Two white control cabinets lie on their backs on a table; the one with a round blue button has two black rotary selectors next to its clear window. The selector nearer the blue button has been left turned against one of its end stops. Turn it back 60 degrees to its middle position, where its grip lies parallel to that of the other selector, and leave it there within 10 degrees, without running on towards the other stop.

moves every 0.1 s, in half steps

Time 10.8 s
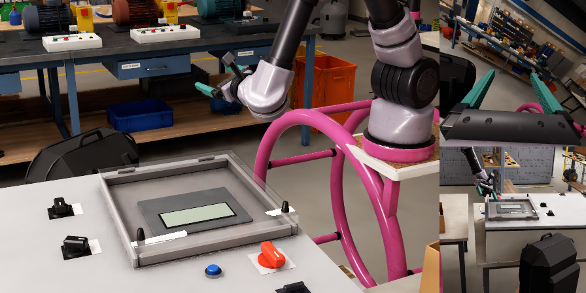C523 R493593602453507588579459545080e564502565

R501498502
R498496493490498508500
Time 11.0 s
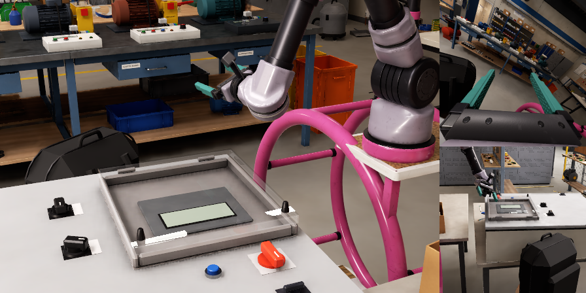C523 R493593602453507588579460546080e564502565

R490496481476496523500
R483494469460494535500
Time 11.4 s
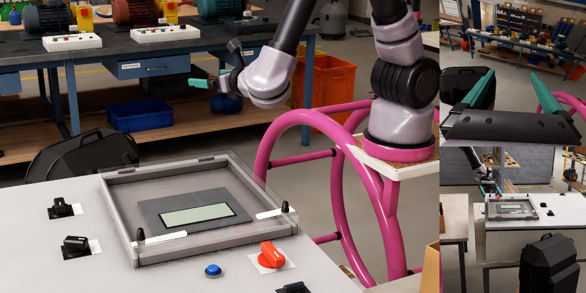C523 R489592594446521582583498556080e569498570

R477492455436500545500
R475494454435502543500e525480540
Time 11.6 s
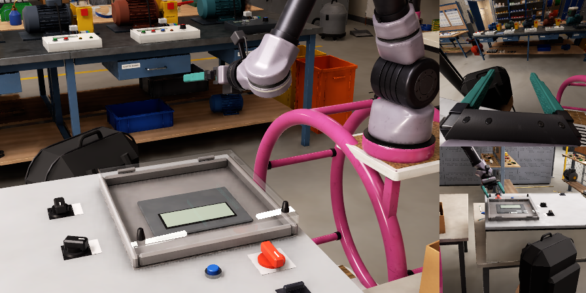C523 R486591589442530576581525552080e572496573

R476494457434506541500
R476494457434510539500
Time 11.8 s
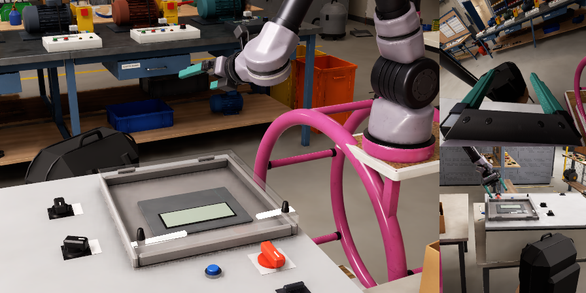C523 R483591584439539569577548541080e574494577

R476494457433512536500
R478496457431514534500
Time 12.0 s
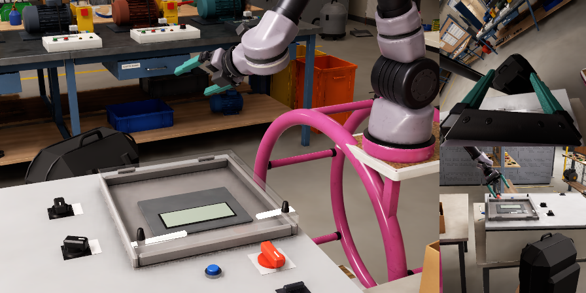C523 R480590579437547562571566523080e577493580

R478498457430516531500
R477498455431520527500
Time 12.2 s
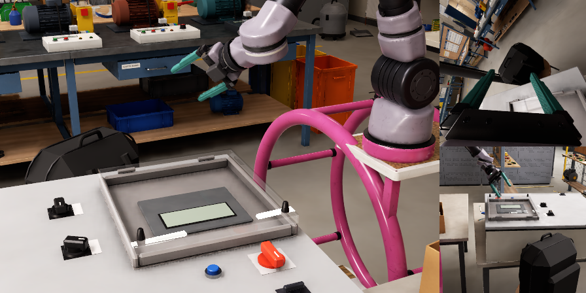C523 R478591574435554553564577500080e579492582

R475498454430522523500
R477498455430526521500
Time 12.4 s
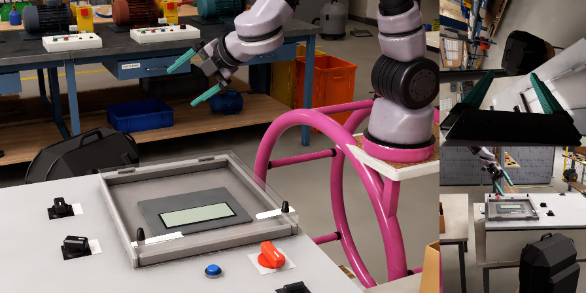C523 R475591569434561544556579474080e580491584

R477498453429528519500
R476500450431528513500e495500517
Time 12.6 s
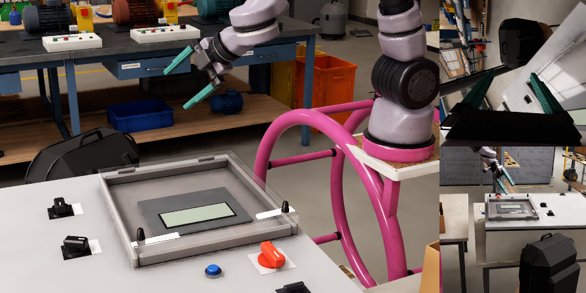C523 R473591563434567534547572449080e580491585

R475498452429530510500e491500518
R475500452430534507500
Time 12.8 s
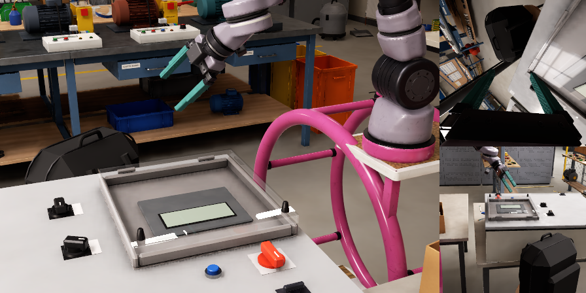C523 R470591558435572524537557427080e579491587

R476500448431534503500
R475500446432536499500
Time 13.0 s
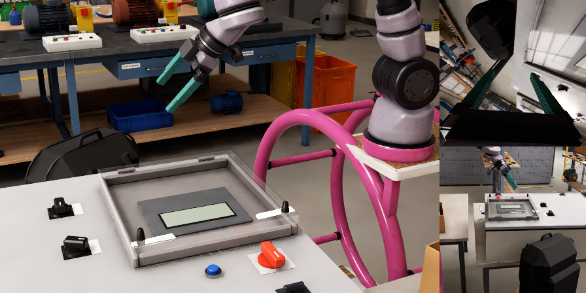C523 R467591552437577513526537411080e578491588

R475498446433538497500
R473500445434538493500
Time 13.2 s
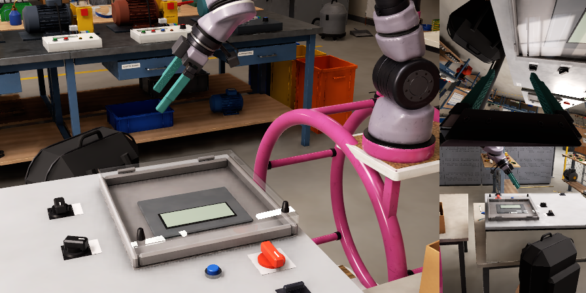C523 R464591546440580503512513402080e575492588

R473500445435538489500
R471500443436540483500e453518521
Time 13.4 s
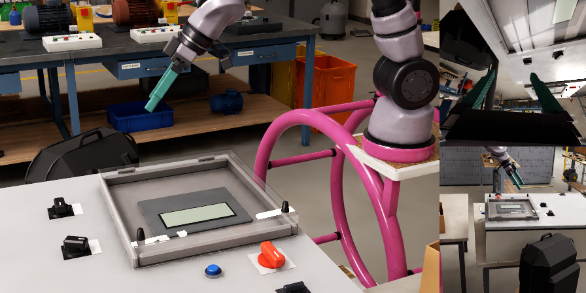C523 R461591540443582492498489401080e572493589

R471502443437540479500e446522525
R470504442438540478500e442526524
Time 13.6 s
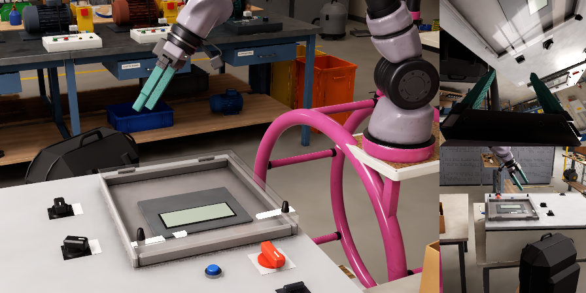C523 R457592533448583482481468407080e566496592

R472504439441540474500e441530522
R471508439442540470500
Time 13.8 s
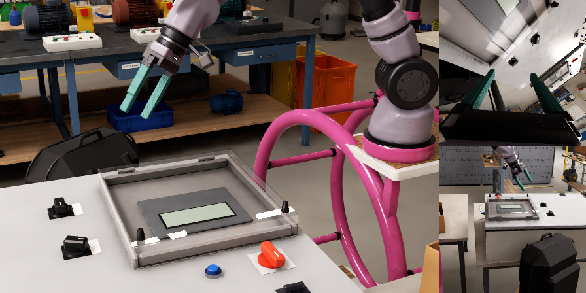C523 R454593527452583471464452420080e560499594

R469510438443540466500
R466512440446540463500
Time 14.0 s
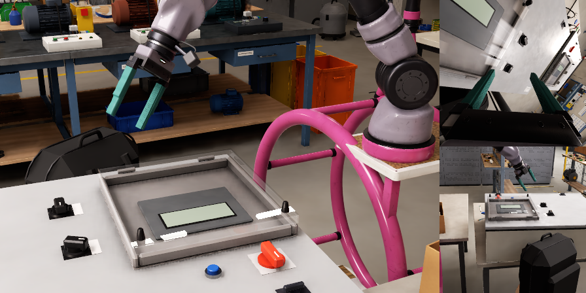C523 R450594520458582461446443439080e553503595

R467516438448540460500
R467520436451538456500
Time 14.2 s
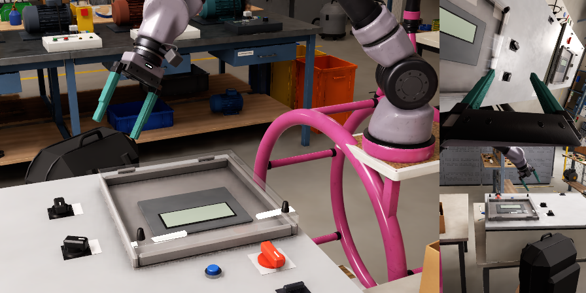C523 R446596513464580452429443459080e545508596

R467526436452538452500e420570506
R467532436455536451500
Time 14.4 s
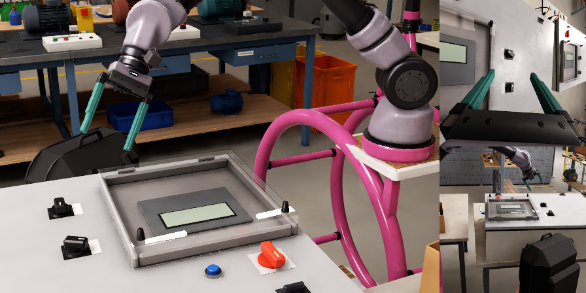C523 R442600506471577443415452479080e537515596

R465540437456536447500
R469544436460532448500
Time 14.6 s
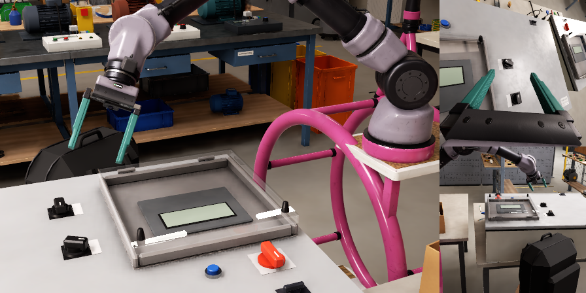C523 R439604499478572434405469497080e529524595

R471548445468528450500
R479544453474522458500
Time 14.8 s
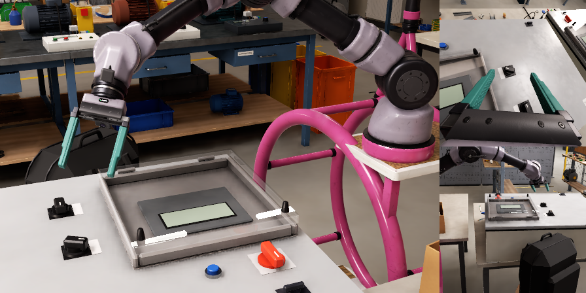C523 R436610492484568429401486509080e522533593

R483538462480518466500
R491524479487510478500
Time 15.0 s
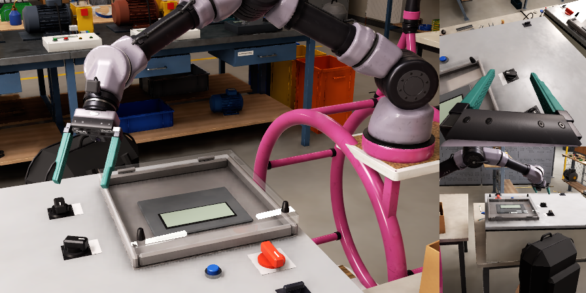C523 R434613490487566426401496514080e518540591

R498508491
hold
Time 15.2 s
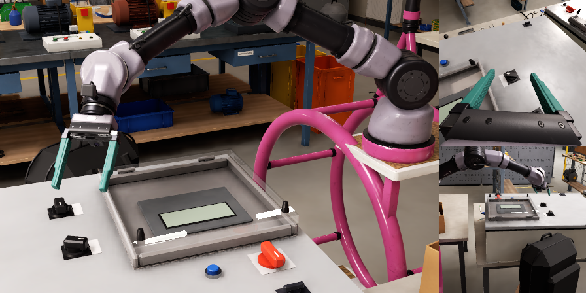C523 R434614488488564424401501516080e517542590

R501496502
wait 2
R501496502
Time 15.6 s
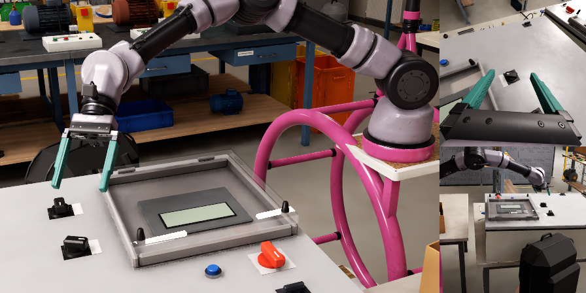C523 R434614488488564424401500516080e517542590

R503494505
hold
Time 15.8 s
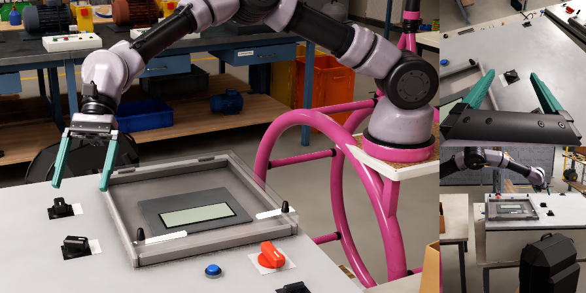C523 R434614489488564424401500516080e517542590

hold
hold
R500516492500502500484
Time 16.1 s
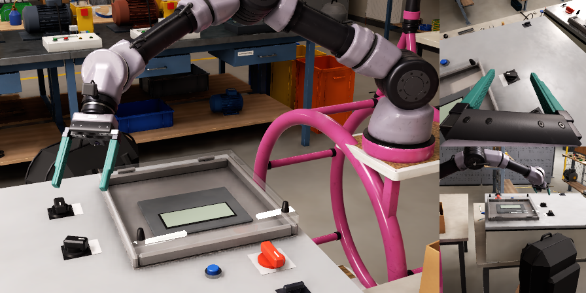C523 R434614489488564424401500516080e517542590

R499536481502502501500
R499552473e481540477
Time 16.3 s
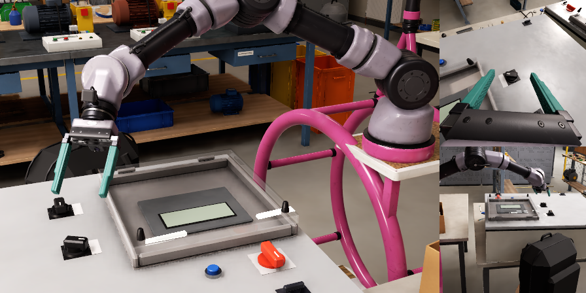C523 R433618487488565425401500516080e516544588

R497554470502500501500e482546475
R497556470502500499500
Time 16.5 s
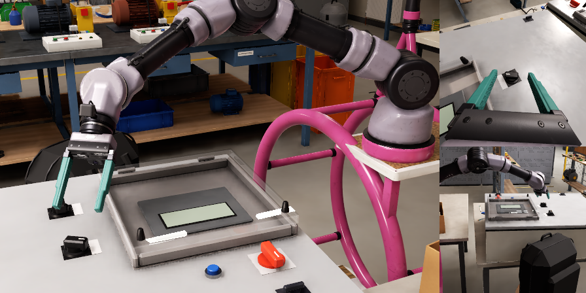C523 R433624483488565425401500516064e514549586

R499556471
R500546477502500501500
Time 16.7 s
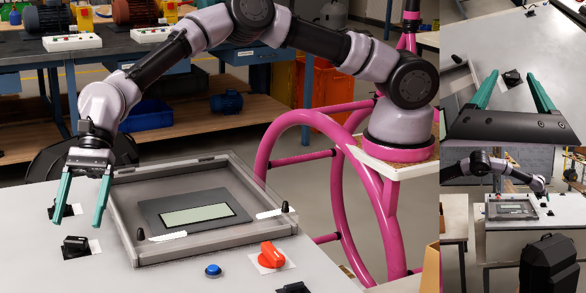C523 R433631480488566426401501516064e513553582

R498530485
R501518490502500501500
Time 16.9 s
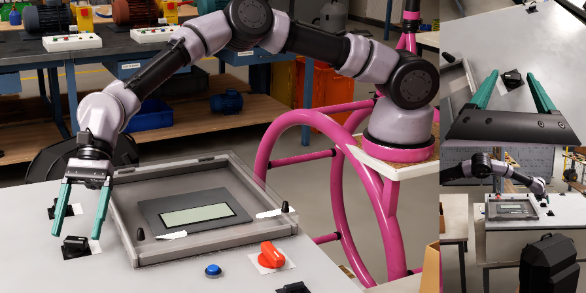C523 R432634478488567426401500516064e512556580

R501510496
hold
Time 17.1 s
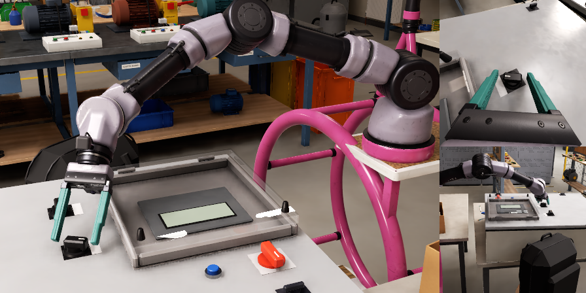C523 R432636477488567427401500516064e512557579

hold
R502496501500500500460
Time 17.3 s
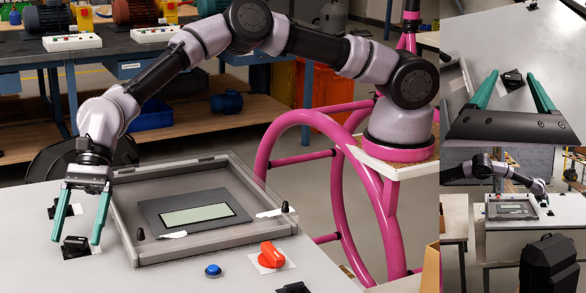C523 R432636477488567427401500516064e512557579

R502498501500500500460
R501498502500500500460
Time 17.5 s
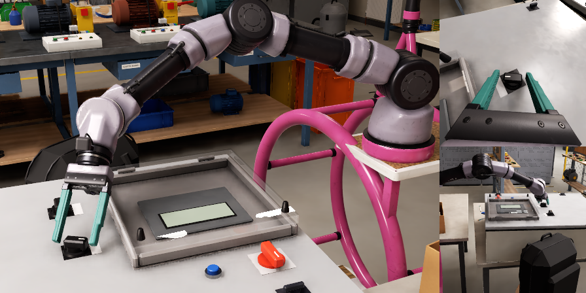C523 R432636477488567427401500516044e512557579

R501498502500500500460
R503496503500500500490
R503496503500500500490
R503496503500500500490
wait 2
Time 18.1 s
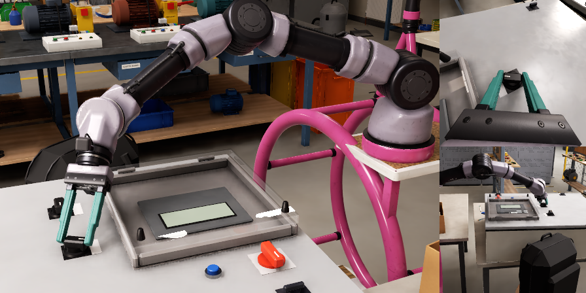C523 R432636477488567427401500516041e512557579

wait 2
R501496502500512500500
R501496502500524500500
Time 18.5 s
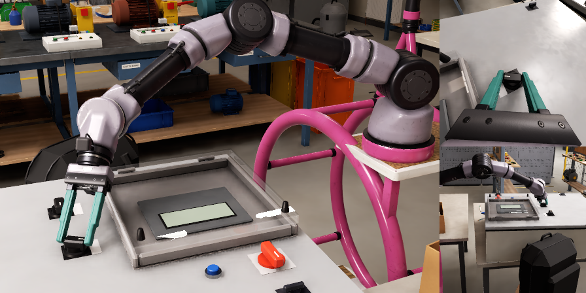C523 R432636477486567427402500520041e512556579

R501496502500532500500
R501496502500536500500
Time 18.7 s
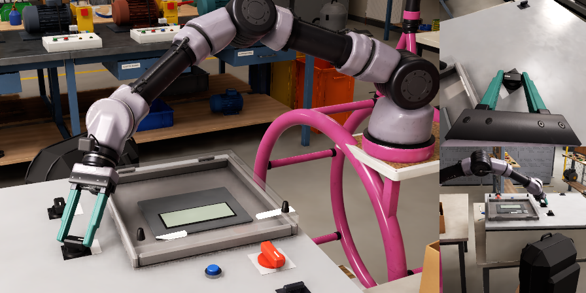C523 R432636477477567429405500531042e514552579

R501496502500538500500
R501496502500540500500
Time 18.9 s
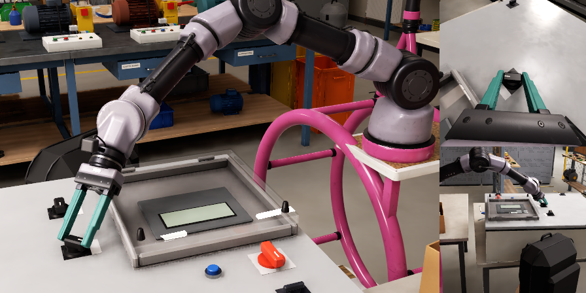C523 R431636477468567433410501544042e517547576

R501496502500540500500
R501496502502540501500
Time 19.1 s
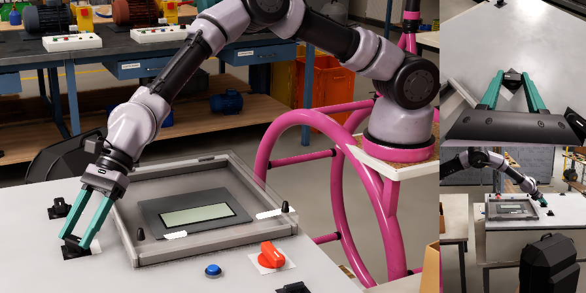C523 R431636477458567439418501557042e520543572

R501496502502538501500
R501498502501538502500
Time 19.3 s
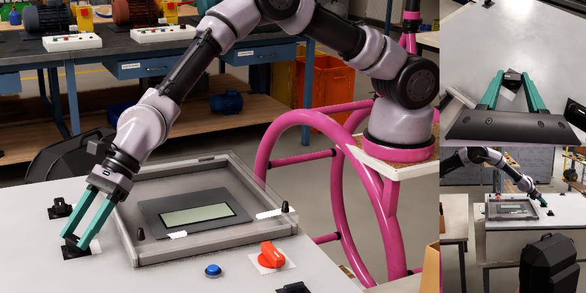C523 R431636477450567446427501568042e525539564

R501498502499540502500
R501500504502540501500
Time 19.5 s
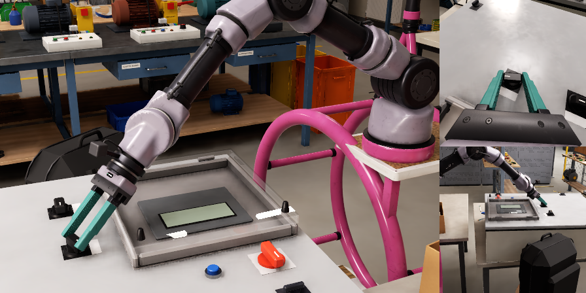C523 R431636478442567454438501578042e531537555

R501500504502538501500
R501500504502536501500
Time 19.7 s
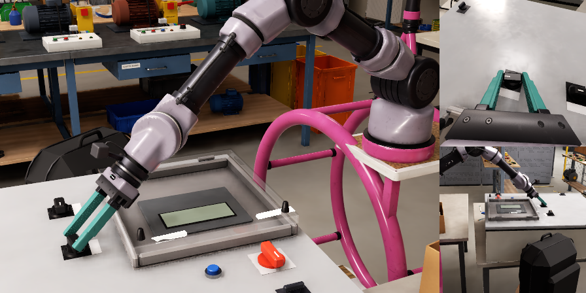C523 R430636478436567462450501586042e539536542

R501498504502530501500
R501498504501522502500
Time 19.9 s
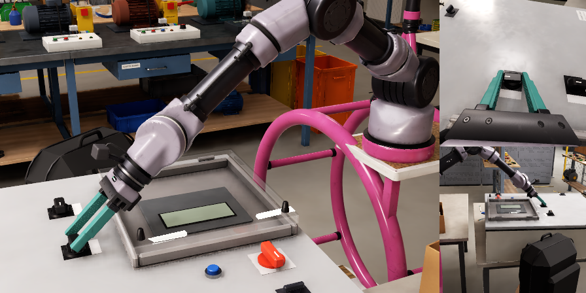C523 R430636478433568470460501592042e547539531

R501498502
R501498502501504502500
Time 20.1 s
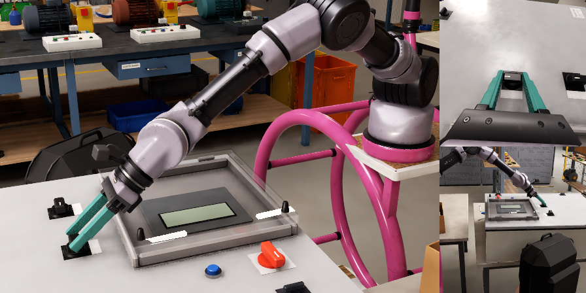C523 R430636478431567473464501593042e551541526

hold
hold
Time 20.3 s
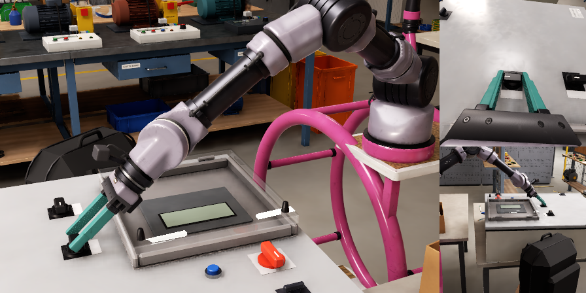C523 R430636478431567474465500594042e552542525

R504498501502500501523
hold
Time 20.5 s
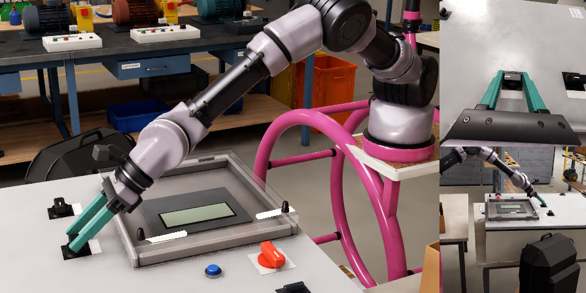C523 R430636478430567474465500594042e552542525

hold
hold
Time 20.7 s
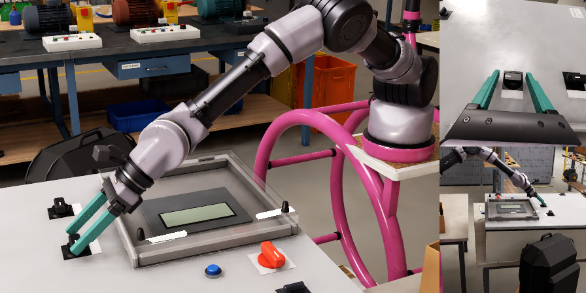C523 R431636478431567474465500594065e552542524

R503494505500500500516
R508480508
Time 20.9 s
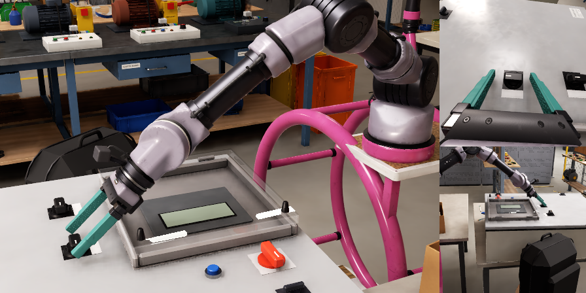C523 R431636478431567474465500594080e552542524

R516464510
R528446511
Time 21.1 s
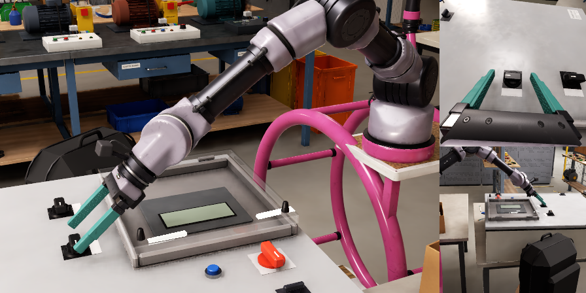C523 R432633479431567474465500594080e554539525

R539434516
R546426520
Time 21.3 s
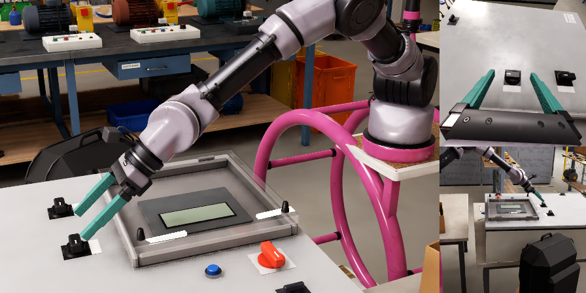C523 R436626480431567474465500594080e558533526

R550426521
R544436520
